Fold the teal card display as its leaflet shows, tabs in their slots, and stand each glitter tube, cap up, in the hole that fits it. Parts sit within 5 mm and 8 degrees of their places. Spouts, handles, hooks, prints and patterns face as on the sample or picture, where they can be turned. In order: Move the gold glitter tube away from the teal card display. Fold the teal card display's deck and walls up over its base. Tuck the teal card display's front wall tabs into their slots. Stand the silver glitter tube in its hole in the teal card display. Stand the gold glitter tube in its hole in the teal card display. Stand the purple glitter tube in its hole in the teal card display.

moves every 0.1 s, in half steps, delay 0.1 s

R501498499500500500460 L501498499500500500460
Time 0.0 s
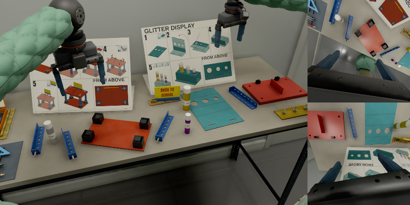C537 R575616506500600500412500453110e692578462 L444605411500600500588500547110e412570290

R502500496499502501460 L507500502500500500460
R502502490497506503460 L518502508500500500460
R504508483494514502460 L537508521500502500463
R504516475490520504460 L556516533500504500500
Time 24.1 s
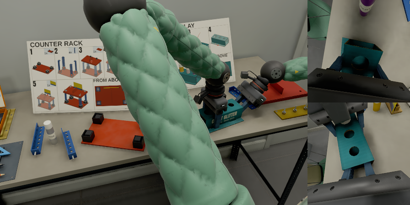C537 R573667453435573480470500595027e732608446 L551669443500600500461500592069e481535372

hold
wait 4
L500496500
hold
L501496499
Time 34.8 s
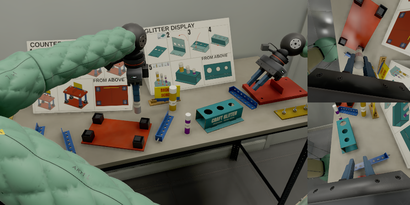C537 R594648470436574480470500595027e746612432 L484631434500600500495500600024e421562322

L612498518e545476581
L616498520e550476584
L614496520e553478584
L612496521e557480583
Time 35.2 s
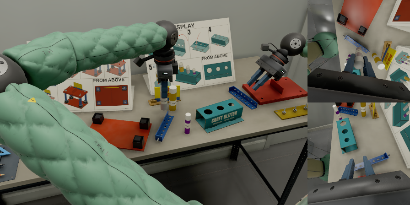C537 R594647470436574480470500595027e746612432 L508631438500600500495500600024e430556337

L609496518e560482580
L612498518e564484582
L611496519e569486581
L611498519
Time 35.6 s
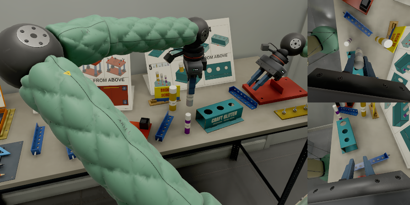C537 R594647470436574480470500595027e745612432 L532631442500600500496500600024e443550352

L607500518
L601502517
L577508512e560498559
L555512508
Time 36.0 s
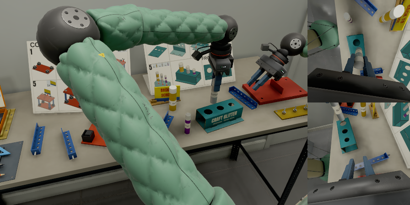C537 R594648470436574480470500595027e745612432 L554632446500600500496500600024e458548366

L531512502
L513510499
hold
hold
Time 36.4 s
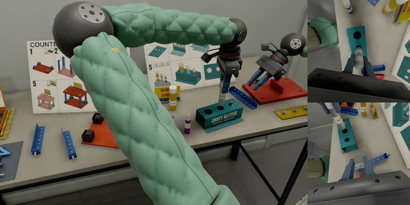C537 R594647470436574480470500595027e745612432 L560635447500600500496500600024e463547371

hold
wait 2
L497498497
hold
L497496497
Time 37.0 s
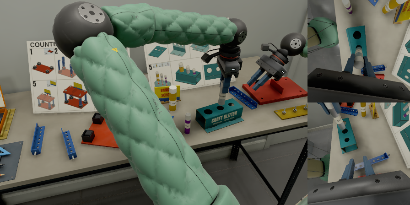C537 R594647470436574480470500595027e745612432 L560635447500600500496500600024e463547371

hold
hold
L497506497
L497516497
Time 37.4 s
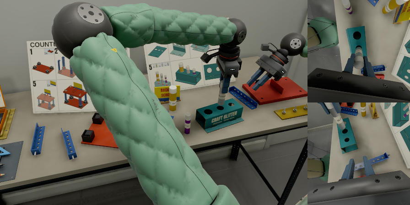C537 R594647470436574480470500595027e745612432 L560635447500600500496500600024e463547371

L497524497
L499528499
L499534499
L500540497
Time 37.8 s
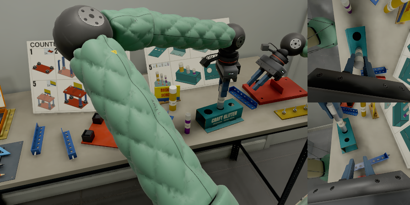C537 R594647470436574480470500595027e745612432 L559640448500600500496500600024e463549373

L500548497e508522525
L500552497e510524526
L499540496501500501500e507524523
L499524496e504520520
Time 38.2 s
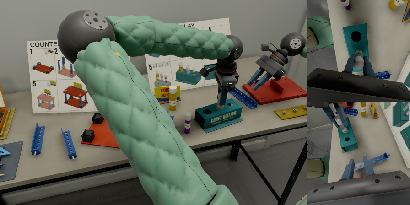C537 R594647470436574480470500595027e745612432 L559650448500600500496500600024e463553376

L500508497e505514514
Le503512513
hold
L499502499
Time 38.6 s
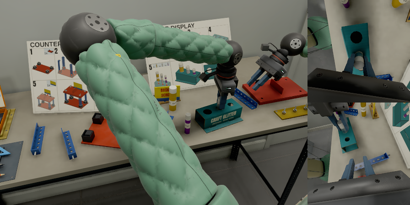C537 R594647470436574480470500595027e745612432 L559653447500600500495500600024e463554377

L499502499500500500523
hold
hold
hold
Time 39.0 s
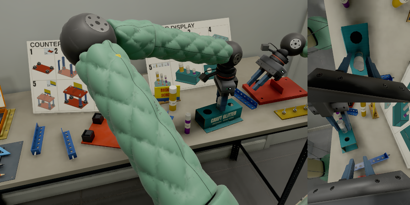C537 R594648470436574480470500595027e745612432 L559654448500600500495500600047e463554377

hold
L499492496
L500486497
L499472499
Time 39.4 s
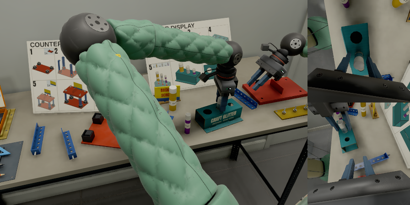C537 R594647470436574480470500595027e745612432 L559653447499600500495500600047e463554377

L499456499
L493438498e501486489
L483430502e495484483
L461436510e486492481
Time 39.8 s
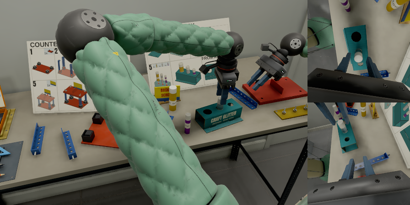C537 R594648470436574480470500595027e745612432 L558644448499600500495500600047e463551374

L439454519e473506481
L416474529e463518482
L400488532e459528483
L393494536e459532483
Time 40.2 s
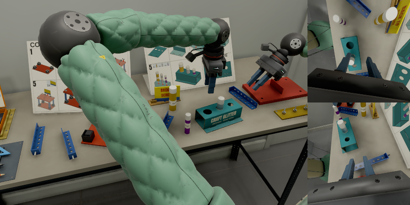C537 R594647470436574480470500595027e745612432 L545636453500600500496500600047e457550368

L392496534e461532486
L396498533e465532488
R500496497 L409502530e472530495
L432510523e481528503
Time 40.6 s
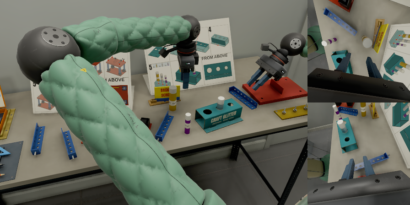C537 R594647470436574480470500595027e745612432 L523635461500600500495500600047e447556363

L451514514e488524508
L476510506e497518508
L490500501e502512511
Le505506512
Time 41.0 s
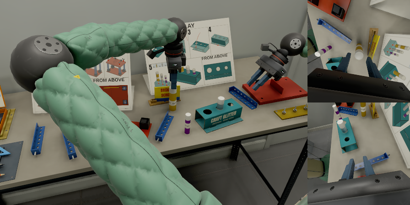C537 R594648470436574480470500595027e746612432 L514638464500600500495500600047e444559361

hold
L502500496500500500497
L501506499
L501514499500500500497
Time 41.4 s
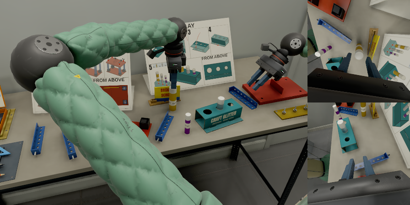C537 R594647470436574480470500595027e745612432 L514638464500600500495500600044e444559361

L501526499
L500536497501500499497
L499538499
L497534497500500500497
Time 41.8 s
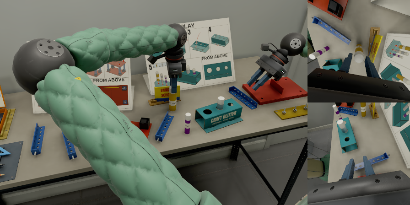C537 R594647470436574480470500595027e745612432 L515645464500600500496500600038e443562363

L500524497e506514519
L500516497500500500497e506510516
L500508497
L499506496500500500497
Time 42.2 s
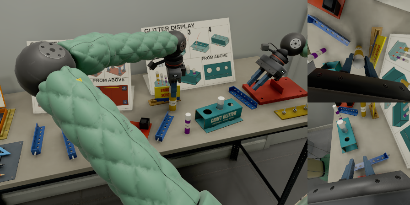C537 R594647470436574480470500595027e745612432 L515650465500600500496500600032e443564364

hold
L500502497500500500497
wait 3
L499494499
L500484497
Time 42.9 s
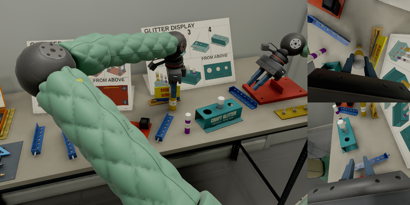C537 R594647470436574480470500595027e745612432 L515650464500600500496500600029e443564364

L506464492
L515446484
L533434474e517470495
L550430463
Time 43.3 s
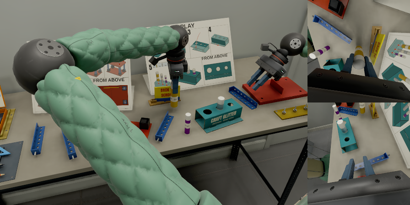C537 R594647470436574480470500595027e746612432 L517643463500600500495500600029e443562363

L568434453
L577444445
L583460440e531466505
L583472440e532468509
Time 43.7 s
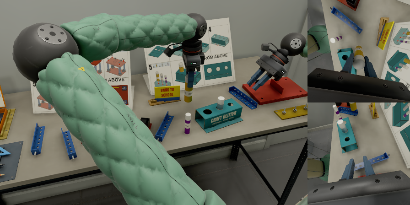C537 R594647470436574480470500595027e746612432 L531631453500600500496500600029e447553360

L574490448e529480515
L558504457e523492520
L536512471
L518512484
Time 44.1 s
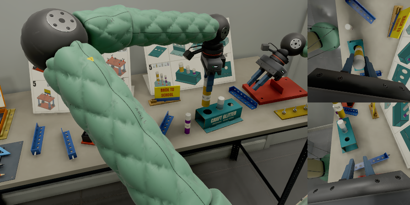C537 R594647470436574480470500595027e745612432 L545630443499600500496500600029e453547360

L506508492
L502500496
hold
hold
L497506497
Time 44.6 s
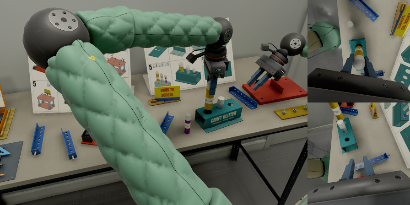C537 R594647470436574480470500595027e745612432 L547632442500600500495500600029e454547361

L495516497
L495524497
L497526497
L500532497
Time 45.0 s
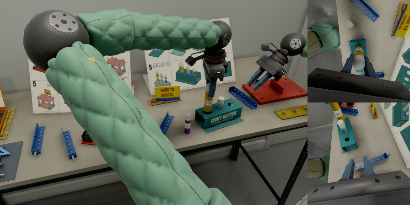C537 R594647470436574480470500595027e745612432 L546635442500600500496500600029e453548362

L500538497e503520521
L497548497e504522523
L497552497e501526526
L500540497e500524524
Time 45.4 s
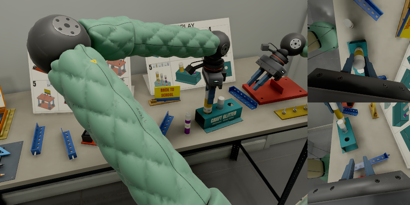C537 R594647470436574480470500595027e745612432 L546644442500600500495500600029e453551365

L500526497e502518520
hold
L497504497
hold
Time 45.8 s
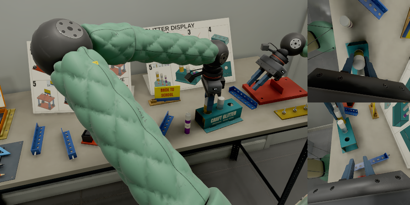C537 R594647470436574480470500595027e745612432 L546650442500600500496500600029e453553367

hold
L497504497500500500508
hold
hold
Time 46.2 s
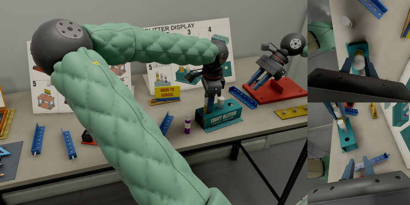C537 R594647470436574480470500595027e745612432 L546650442500600500496500600037e453554367

hold
L500492497
L500490497
L500480497
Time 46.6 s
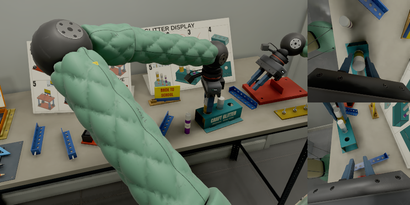C537 R594647470436574480470500595027e745612432 L546650442500600500496500600037e453554367

L499466499
L496452496
L493440493
L484442485e493486477
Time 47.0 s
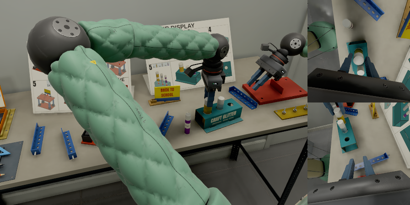C537 R594647470436574480470500595027e745612432 L546643442500600500495500600037e452552365

L467458475e482490468
L449480460e464502457
L432508451e449518452
L429524450e445526453
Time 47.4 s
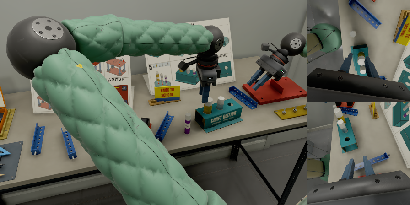C537 R594647470436574480470500595027e745612432 L538636436500600500496500600037e448549356

L442528458e457526466
L461524471e473520481
L478520482
L492510491
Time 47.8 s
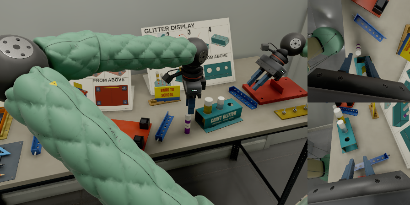C537 R594647470436574480470500595027e745612432 L527642429500600500496500600037e438553346

hold
hold
hold
L499506496500500500497
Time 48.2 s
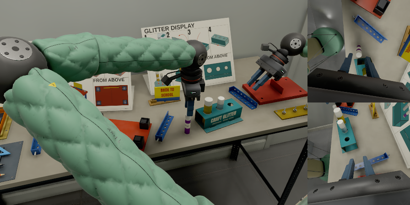C537 R594647470436574480470500595027e745612432 L526643428500600500496500600037e437554346

L497514497
L499528499
L499534499501500499497
L500534497
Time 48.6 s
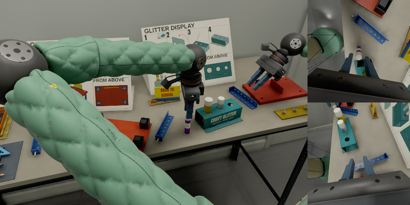C537 R594647470436574480470500595027e745612432 L526648428500600500496500600031e436555347

L499526496500500500497
L500520497
L500514497500500500497e505506514
L499508499
